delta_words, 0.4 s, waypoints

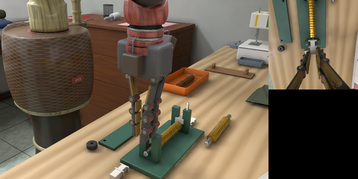R 19 275 461, -1 100 1, 81 1 -59, 15. Camera 383, 0 38 93, 100 -1 0

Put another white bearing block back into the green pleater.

R down 9 close 6
